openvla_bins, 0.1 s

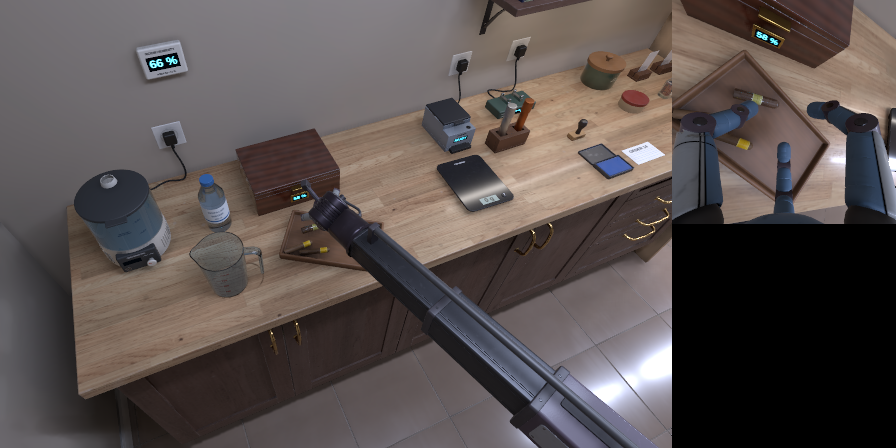R -22 -28 1188, -3 -1 100, 99 -16 3, 62, tips 0 -41 146, 33 19 146, -33 19 146. Camera 1934, 1 -62 -78

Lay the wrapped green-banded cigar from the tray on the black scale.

126 132 129 118 118 135 128 128 128 128 128 128 128 128 128 128
